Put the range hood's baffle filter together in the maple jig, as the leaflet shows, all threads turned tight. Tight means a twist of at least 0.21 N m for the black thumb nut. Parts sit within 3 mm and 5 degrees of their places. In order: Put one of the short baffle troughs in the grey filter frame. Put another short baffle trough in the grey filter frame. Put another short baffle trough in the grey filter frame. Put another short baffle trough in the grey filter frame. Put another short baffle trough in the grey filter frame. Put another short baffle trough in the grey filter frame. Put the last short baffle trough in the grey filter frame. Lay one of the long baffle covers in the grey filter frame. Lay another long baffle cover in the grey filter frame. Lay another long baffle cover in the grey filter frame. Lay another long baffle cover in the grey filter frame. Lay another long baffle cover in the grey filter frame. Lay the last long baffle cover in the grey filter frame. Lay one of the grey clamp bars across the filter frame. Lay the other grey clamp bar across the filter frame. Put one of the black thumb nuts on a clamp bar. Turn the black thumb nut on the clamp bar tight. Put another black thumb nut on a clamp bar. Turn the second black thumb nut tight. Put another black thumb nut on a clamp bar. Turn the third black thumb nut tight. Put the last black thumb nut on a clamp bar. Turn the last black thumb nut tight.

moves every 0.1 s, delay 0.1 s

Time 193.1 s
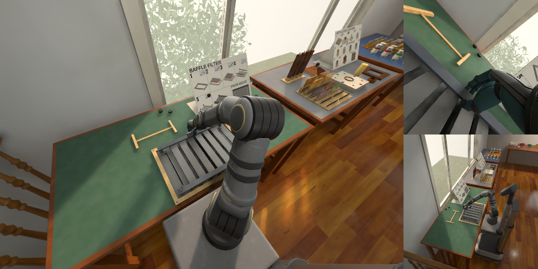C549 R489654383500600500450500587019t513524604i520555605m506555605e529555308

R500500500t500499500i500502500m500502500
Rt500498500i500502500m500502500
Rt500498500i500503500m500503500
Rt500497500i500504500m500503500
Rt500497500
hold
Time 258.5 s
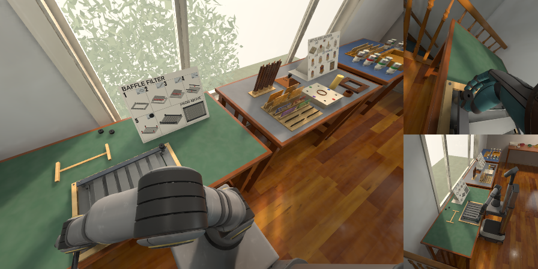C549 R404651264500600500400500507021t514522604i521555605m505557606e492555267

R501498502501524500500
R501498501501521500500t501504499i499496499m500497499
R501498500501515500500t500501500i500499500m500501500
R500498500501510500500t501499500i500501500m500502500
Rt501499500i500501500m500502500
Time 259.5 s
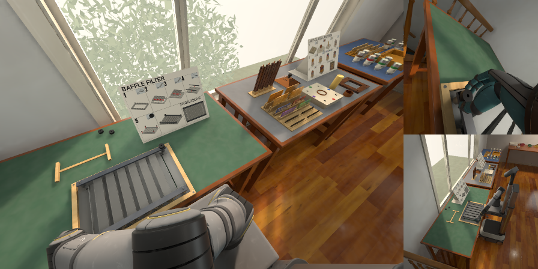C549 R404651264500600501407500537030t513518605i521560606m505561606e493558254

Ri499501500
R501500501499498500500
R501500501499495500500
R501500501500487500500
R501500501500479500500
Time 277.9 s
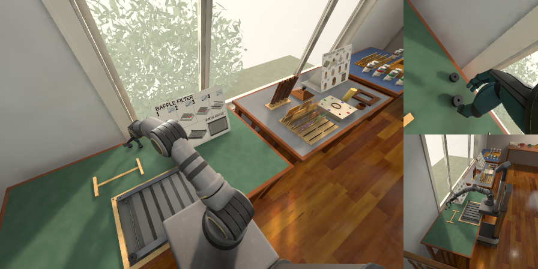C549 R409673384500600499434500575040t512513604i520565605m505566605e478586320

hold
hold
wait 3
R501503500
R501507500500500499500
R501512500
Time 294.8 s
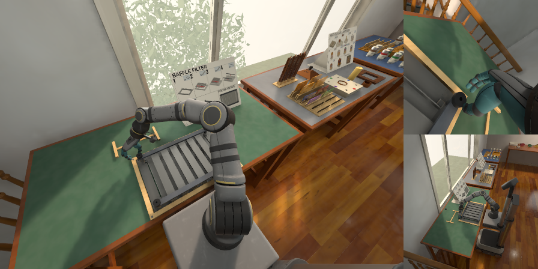C549 R424650347500600500414500449033t505518603i520564606m506564606e513579333

R505501480499487499500t508494501
R498501480499487500500t509499501
R492501483500487500500t508504500
R487500488500488500500t506508500
R484500495500487500500t503511499
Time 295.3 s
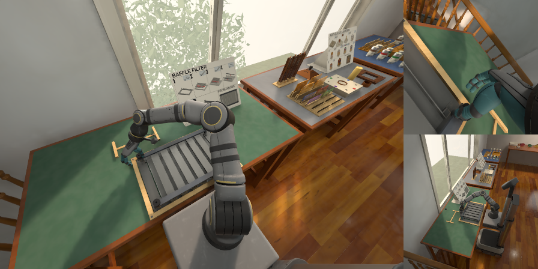C549 R425650341500600500424500435046t515505605i520564606m506564606e513579334

R484501502500487500500t499512499
R487501509500487500500t496511499
R493502515500487499500
R500502518500487499500t492501500
R506502519500487499500t491497501
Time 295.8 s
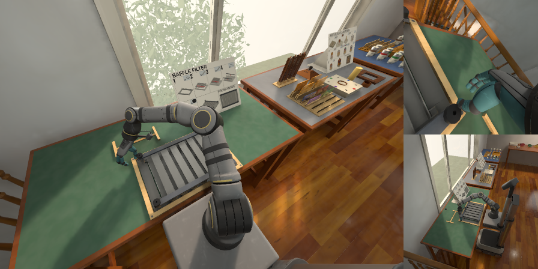C549 R420650342500600499437499423029t519522603i520564606m506564606e506585336

R512502520500488500500t491494501
R516502518500488500500t495495502i500496500m500496500
R519502510500487500500t501501501i500494500m500494500
R520502502500488500500i500494500m500494500
R515501499500491500500t502504501i500493500m500494500
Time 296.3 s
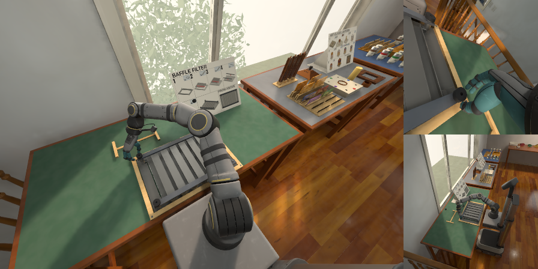C549 R425651348500600500452499412024t511522604i520559606m506559606e504590337

Rt502499500i500493499m500494499
Ri499493500m500494500
R502500499i499499500m500494500
R502500500t501506499i499497499m500499499
Rt501511498i499496498m499499498
R502500501500501499500
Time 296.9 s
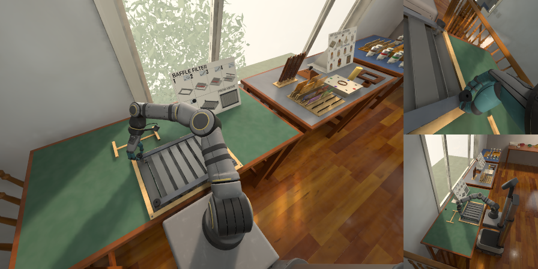C549 R428651347500600499456499410021t511521604i520555606m506554606e505589337

R501500500500508499500t501509499m500498499
R501499499500517500500t502508499i500495499m500497499
R501499499500529500500
R501499499500540500500e531475494
R501500499500552500500
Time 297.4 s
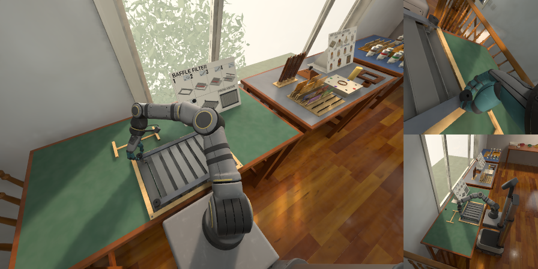C549 R428651347500600500440500420020t509522605i520554606m505554605e510585336

R500499499500560500500
R501500499500566500500
R501500499500568500500t506508498
R501501499500567500500
R502501499500565500500t509508498
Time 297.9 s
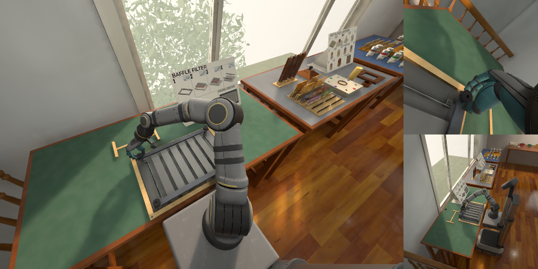C549 R427651347501600500402501481019t506522604i521553605m505554605e516570327

R502500500500558501500
R501498500501549502500
R502497502501541502500e463484444
R501496502501537502500
R502496503501537501500e468497453
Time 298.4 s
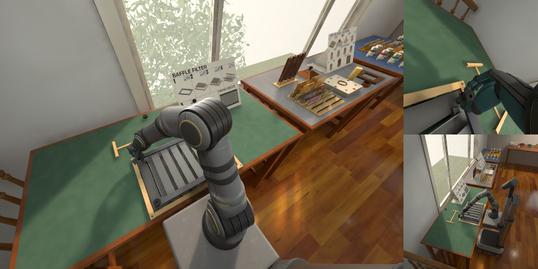C549 R428652347502600499415502552020t513523604i521553605m505558606e502555303

R502496503501539501500t500504500e470501456
R503496504501541500500t499503500i499499500
R503496505502546500500
R504497505502555500500
R502497503502562500500t499504499m500491497
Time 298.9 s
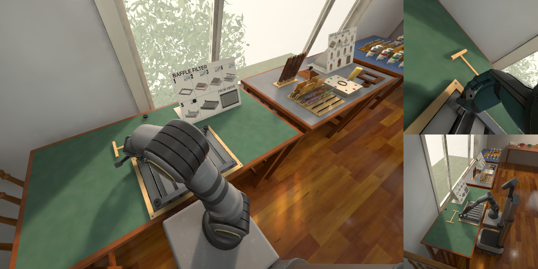C549 R428652347500600498458502591020t514524604i521554606m506559606e487556285

R503497502502567499500
R503498501502566499500t499505499i498497499m500490497
R501498499501559499500t499505499i499497499m499495498
R500499498501548499500m499496499
R501499498500534499500t503507498m499495498
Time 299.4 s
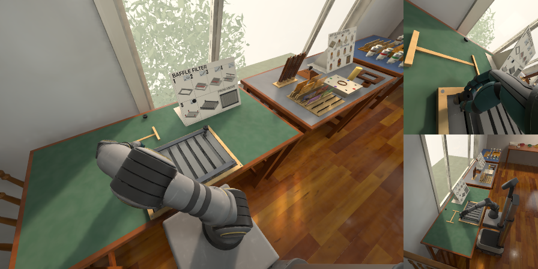C549 R428651348500600499540501592021t510521605i521555606m506555605e473567281

R500499499500521500500t504506499m500497499
R500500499500511500500t504506499i499495499m500496499
Rt504506499
Rm500495498
hold
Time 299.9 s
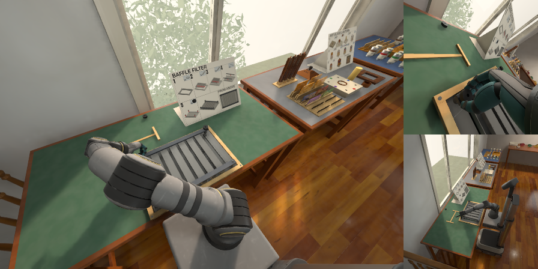C549 R428651347500600500561500579020t510523604i521555606m505555605e470570282

hold
R500499500500510500500t505506499
R500499500500520500500
R499499500500524500500
R499500500500522500500t504505500i499496499m500496499
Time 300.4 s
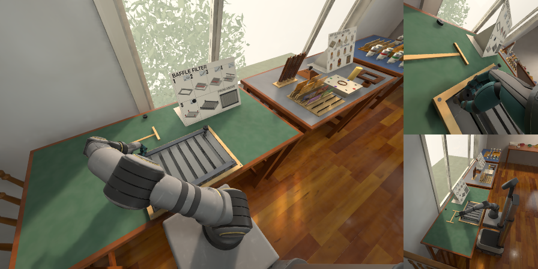C549 R428651347500600500568500573020t510523604i521555606m506555605e469572283

R500500500499516500500t502502500i499499500m500498500
R500500500499511500500t501500500i500501500m500499500
Rt500499500i500502500m500500499
Rt500498499m500501499
Rt500497500i500502500m500501500
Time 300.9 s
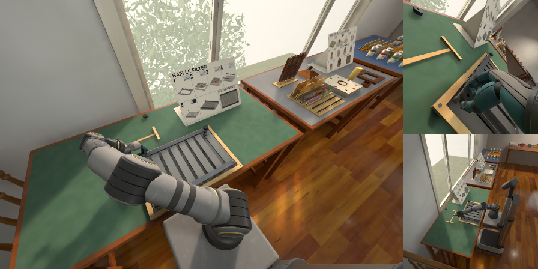C549 R428651347501600500582500557023t510521605i521557606m506558606e466577286

Rt500494500i499507500m499504500
Rt501495500i499509499m499507499
Rt502496500i499506499m499506499
Ri499501499m500502500
R501499501500499500500t502499500
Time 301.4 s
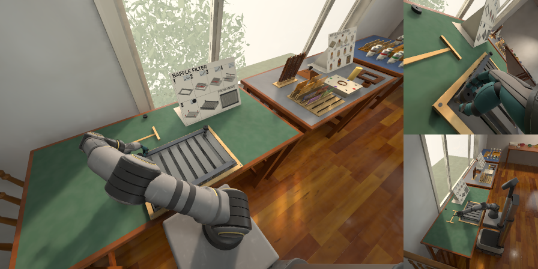C549 R428651347501600499583500556037t511515604i520565605m505565605e466577286

R501499501500497500500t501500500
R500499501500490500500i500499500m500499500
R500499501500481501500
R500499501500467501500
R501499500500455501500
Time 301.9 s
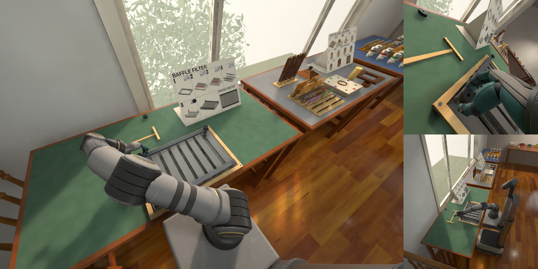C549 R428651347501600499577500563036t512515604i520564605m505564605e467575285

R501499500500446500500
R501499500500441500500
R500500499500439500500
R500500499500438500500
R500500498500443501500
